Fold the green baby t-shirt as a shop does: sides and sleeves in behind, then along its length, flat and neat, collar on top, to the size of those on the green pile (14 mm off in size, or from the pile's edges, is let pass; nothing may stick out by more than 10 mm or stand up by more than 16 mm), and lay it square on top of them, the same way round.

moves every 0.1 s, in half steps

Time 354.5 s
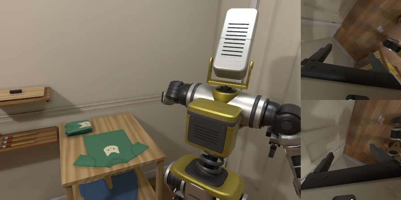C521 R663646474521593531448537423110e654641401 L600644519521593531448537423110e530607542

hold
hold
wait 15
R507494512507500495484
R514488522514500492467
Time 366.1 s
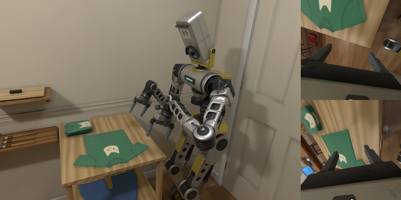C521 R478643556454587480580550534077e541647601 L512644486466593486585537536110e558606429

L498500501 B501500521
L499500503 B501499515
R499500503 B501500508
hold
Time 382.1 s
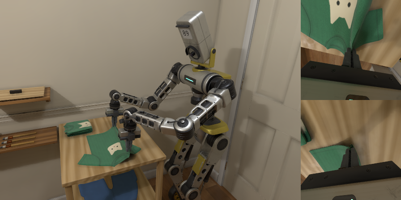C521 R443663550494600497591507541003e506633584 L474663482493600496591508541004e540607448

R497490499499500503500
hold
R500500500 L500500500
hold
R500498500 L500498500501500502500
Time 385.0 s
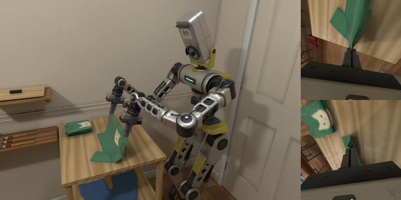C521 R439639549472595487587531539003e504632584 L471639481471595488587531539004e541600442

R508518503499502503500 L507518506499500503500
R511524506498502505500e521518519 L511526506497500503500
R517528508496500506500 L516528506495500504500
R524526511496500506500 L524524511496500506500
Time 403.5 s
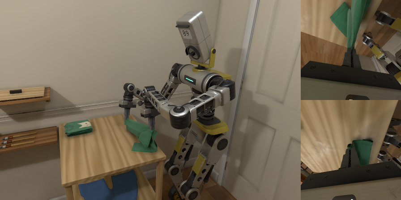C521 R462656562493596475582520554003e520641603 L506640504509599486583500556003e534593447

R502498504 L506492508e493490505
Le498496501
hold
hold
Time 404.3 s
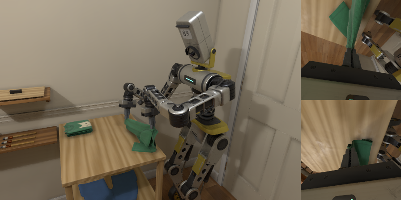C521 R462655562494596474581520554003e520641604 L507640504510598486583500556003e533592448

hold
hold
R500500500503498497500e492494508 L503502501505500496500
R502502499506498493500e479486518 L503502503510500489500e502492495
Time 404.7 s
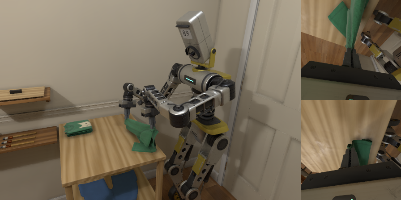C521 R462655562495597476581518555003e519640605 L507640505513598488583496556003e534592448

R503502501510500487500e466474532 L503502503514498481500e501484493
R503502501513500484500e455462537 L505504502518498475500e499486494
R503502503514498481500e452458534 L505504502520498472500e502490495
R503502503514498481500e454458524 L506502504521498473500
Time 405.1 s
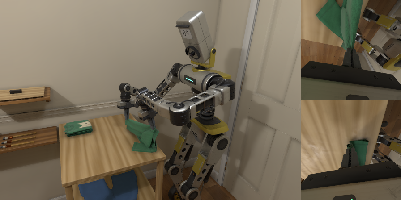C521 R463656563508599485582502557003e510633612 L508641505531595501579473555003e534589447

R503502503511500484500e463466516 L504502505515500480500
R503500501506500489500e476478510 L503502503512500486500
L501500502506500493500
L500498500501500497500
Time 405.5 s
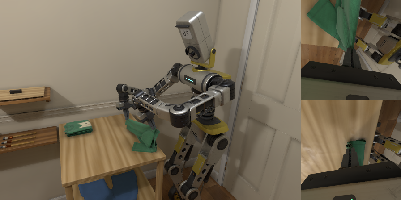C521 R463656563515598489582494557003e505628614 L509641506539592508576463553003e534591447

R500500500
L500500500
R500500500502500499500
hold
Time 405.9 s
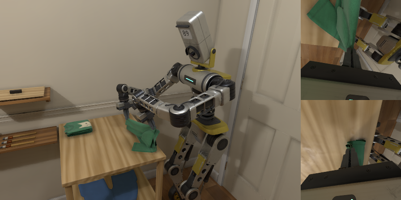C521 R463656563515598490582493557003e505628614 L509641506540592507576463553003e534591447

hold
R500502500502500499500 L500506496
R499504498505500496500e489490500 L497512493502500499500
R500506496508502494500e480482500 L494516487504502498500
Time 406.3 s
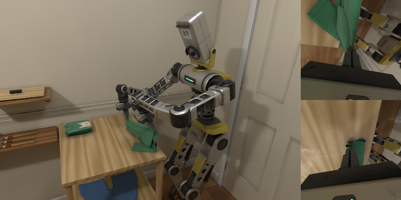C521 R463657563517598492582490556003e504627614 L508643505540591508576462552003e534592447

R500508496512504493500e479480496 L491518484504502498500
R498508494511506491500e479482492 L484522479506504499500
R497508493511508491500e477484488 L478522475506506499500
R499508492511508491500e479484487 L473524473506508498500
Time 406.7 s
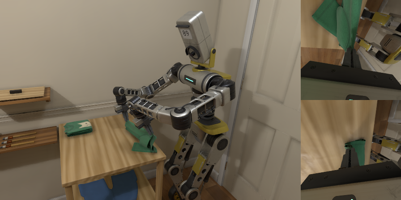C521 R463658561522597499584481551003e499623612 L505647501541591510578460548003e536594446

R499508492511508491500e480484485 L470524471506508498500
R497508493509508492500e482486484 L474524476506508499500
R498510494509506492500e483486486 L481524482504506500500
R496510495509504492500e482486484 L483524486504504500500
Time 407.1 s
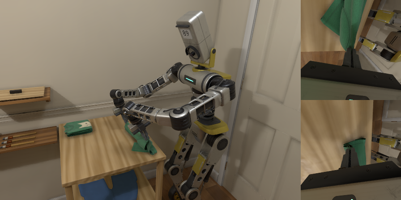C521 R463660560529595506585472545003e495620609 L500652495543590512580457542003e535595448

R496508495509504492500e484486483 L484524487506502499500
R496508495509502492500e485486480 L484526487506502499500
R496512495509502492500e484486479 L484528487504502500500
R493516494510502489500e484488472 L479532487504502500500
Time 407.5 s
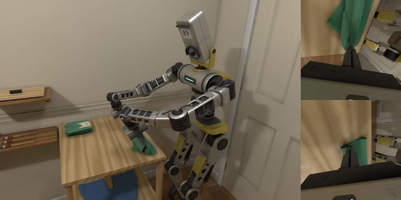C521 R461663559537592512583461540003e491617605 L495659492543589515580454539003e534597450

R489518496512502488500e482486464 L477536486504502500500
R489516494510502489500 L479534487504502500500
R491512495508502492500 L483526492504502500500
R495508498 L491514495
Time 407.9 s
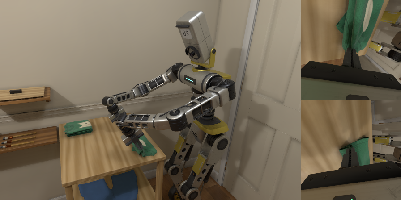C521 R459666558544588518580453536003e488614597 L491665490544588518581453536003e533600455

hold
L500500500
hold
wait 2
R500496500502500499500 L495502498501500502500
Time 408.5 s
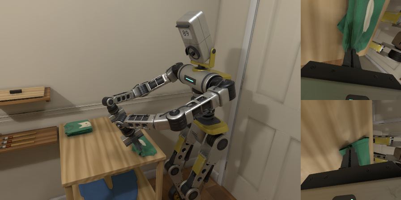C521 R459666558543588518580453536003e488614597 L491665490543588517581453536003e532600455

R495494498504500500500 L489504496502500504500
R489492496505500502500e492486491 L485508496504500505500
R489488494505500502500e489482490 L482510493505500507500
R489490494505500502500e491484489 L479510492503500507500
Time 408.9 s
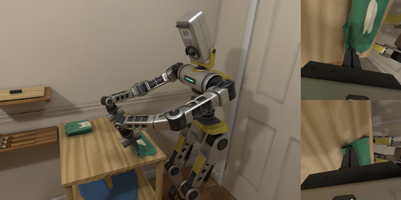C521 R457664557542588521581453534003e486612595 L487667488540590520583456535003e532601456

R487492495505500502500e492486486 L479512492501498508500
R487496495503500503500e491486484 L480512493501500508500
R487498495503500503500e492486486 L482512493501500508500
R487498495504500500500e495486483 L482514493501500508500
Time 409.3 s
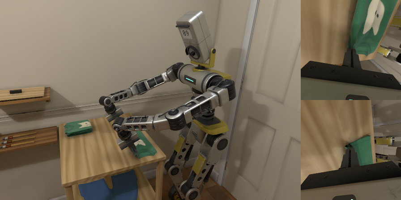C521 R454663556541588524582453533003e484609592 L483670487534592521585460535003e532601458

R487498495504500500500e495486483 L482514495501500508500
R489500496e495486489 L486510497501500508500
R493500499e496490495 L490506498
Re497494499 L495502498499500503500
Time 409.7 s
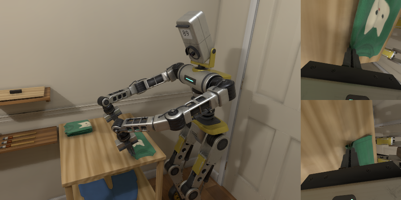C521 R452663555541588526582453532003e483606589 L480672486530593522587464535003e531601458

hold
hold
hold
hold
R500506500501500497500 L501502497499502498500
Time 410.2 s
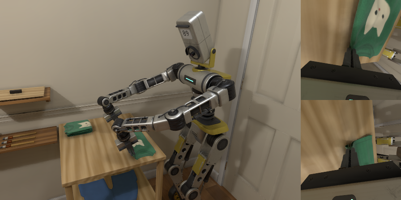C521 R452663555541588526582453532003e483606589 L480672486529593522587464535003e531601458

R502510499500502496500
R504514498499502494500 L501500497497504499500
R502518499499502492500 L503500497495504498500
R497516497498500496500 L501502497495500498500
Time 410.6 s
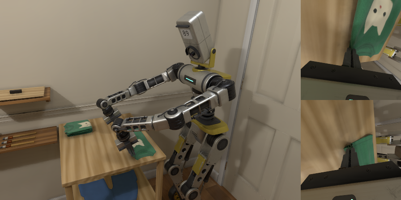C521 R452667555546586524580448531003e483606586 L480672486531593518587464534003e531601460

R489512494496498502500
R483510492495496504500 L499500498497496499500
R480512489495496504500 L499500498497494499500
R477512488493496505500 L499500498497494497500
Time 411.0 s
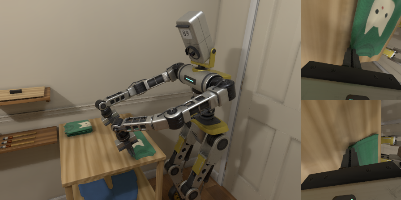C521 R449669553543587523580451535003e483605581 L480672485532593517586464537003e530601460

R478514490492496508500 L500502500497496497500
R482512493492496508500 L499500503497496499500
R485510496494496507500 L500500500497496499500
R491506495 L499500498
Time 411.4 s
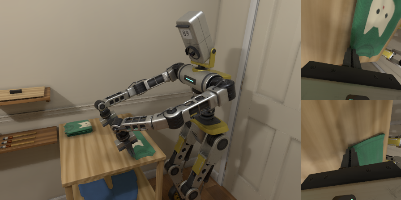C521 R445672551537591519581458540003e483605579 L480672485532593516584464541003e530601461

hold
R500500500
hold
hold
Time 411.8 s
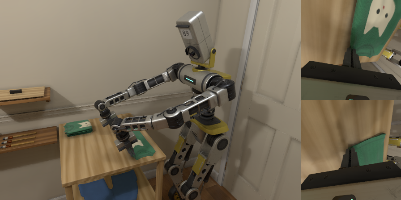C521 R445672551537591519581458540003e483605578 L480672485532593516584464541003e530601461

R505502502
R509502505500500500516 L500500500500500500515
R509500505 L503500501
R505498502
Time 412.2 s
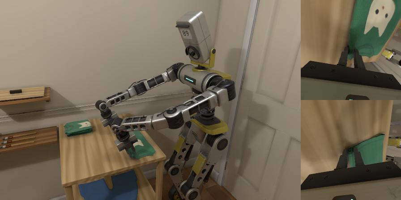C521 R446672552537591519581458540019e483606582 L480672485532593516584464541018e530601461

L503500501
R500498500 L500498500
R496490500 L497490499
R492480497500500500503 L492480497500500500504
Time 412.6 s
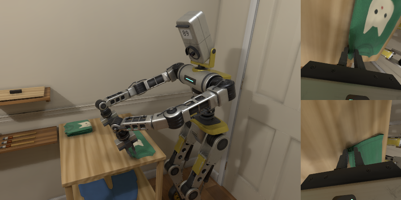C521 R446670552537591519581458540021e483606582 L480671485532593516584464541018e530601461

R491474493 L491472495
R491472493500500500506 L492470497500500500506
R498476494498500505500 L494474502498502505500
R507478495492502512512 L497480508494502511511
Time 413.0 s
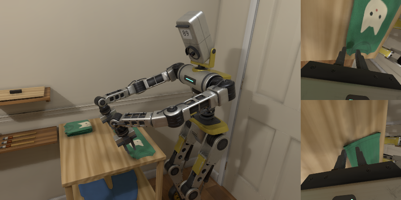C521 R445665550535592518583461540040e482604583 L478665485530594515585467541039e530598459

R516482497489502520500 L496482515490502517500
R523484497486504528510 L495482519488502523511e512482467
R524486494484504529500 L496486521489504524500
R521486493484504529505e515508570 L496488521489504524505
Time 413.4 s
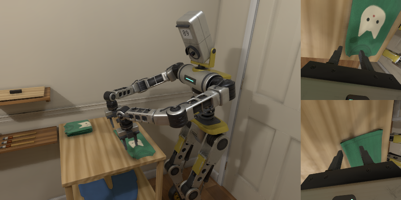C521 R449662550518598509589480541050e485608600 L478662489516599507589483541051e532595452

R517490495488502523500 L496490517491502519500
R512494497491500515500 L498494512495500513500
R506498498 L499498507
L499500503499502503500
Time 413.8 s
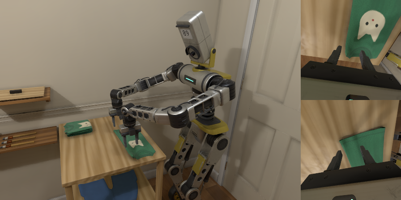C521 R451660549505600502591495541055e487609609 L477660492505600502591495541056e533594450

hold
R502500499500500500500 L500500500500500500500
hold
R500500500
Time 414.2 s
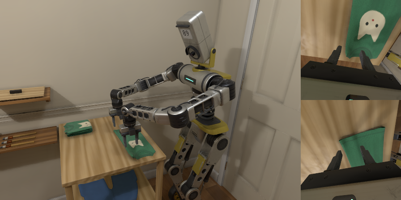C521 R452660549505600502591495541055e487609609 L477660492504600502591495541056e533594450

R498500501500500500505 L500500500500498500500
L500502500500492500500
R500502500 L498502501500486500504
L498502501500480500500
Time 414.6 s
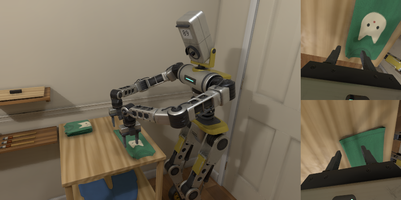C521 R451660549505600502591495541060e487609609 L477660492504600502588495548060e533594450

R499504503 L497504503500478500500
R499504503 L496504502498476501500
R499504503499502503504 L496504502498474501500
R501504502 L497504503500472500500
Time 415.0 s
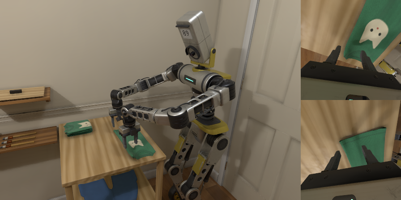C521 R451661549504600502591496541064e488609609 L476661492503600502577496564060e533595451

R501504502500500500503 L497504503500470500500
R499504503500500500500 L496504502498468501500
R499504503501500502503 L494504502498466501505
R499504503499500503500 L495504504500466500500e497498503
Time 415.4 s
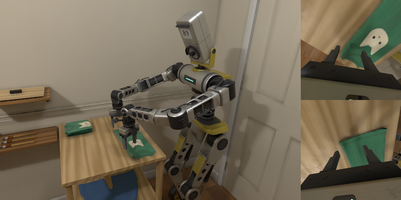C521 R451662550503600502591496541070e488609610 L475662493503600502561497579065e533596452

R499506503498500501504 L497504503500466500500
R499506503 L496504502497464499500
R499504503501500502503 L497506503497464499500
R499504503 L495506504498464501500
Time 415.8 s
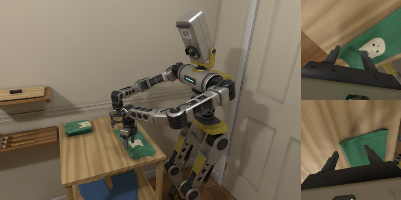C521 R451663550502600501591497541077e488610610 L474663494502600502535498594065e532597453

R499504503498500501503 L494504502498464501504
R499504503498500501500 L494504502500464500500
R501504502500500500504 L497504503500466500500
R501506502501500502500 L497504503498466501500
